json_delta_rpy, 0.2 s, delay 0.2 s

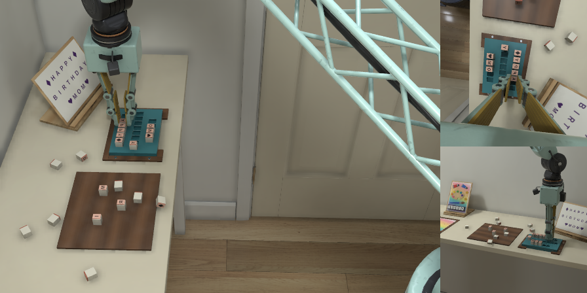R 662 -695 44, 0 0 -100, 100 0 0, 17. Base. Camera 406 424 1035, 1 -71 -70, -100 -2 1

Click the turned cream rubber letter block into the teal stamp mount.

{"arm": {"position": {"x": 0.1, "y": 0.0, "z": 6.4}, "rotation": {"roll": 0.1, "pitch": 0.0, "yaw": -0.2}, "grip": 0.15}}
